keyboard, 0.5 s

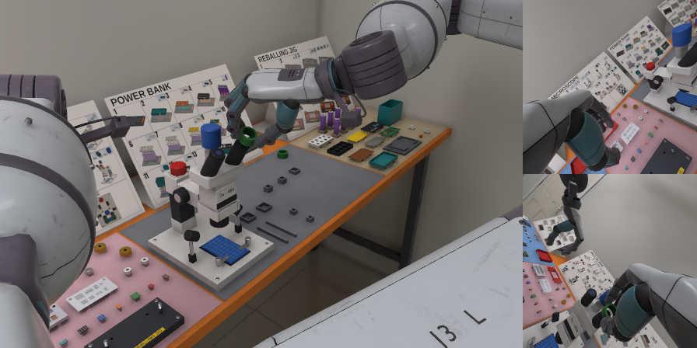R -27 314 748, -39 85 36, -87 -46 14, 24, tips 21 35 153, 30 79 154, 5 80 154. L -297 384 565, 0 100 0, 49 0 -87, 42, tips 21 -27 153, 30 -89 155, 6 -89 154. Base. Camera 608, -1 47 88, 100 2 0

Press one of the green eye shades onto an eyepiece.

R> a4 f6 w3 i1 x15
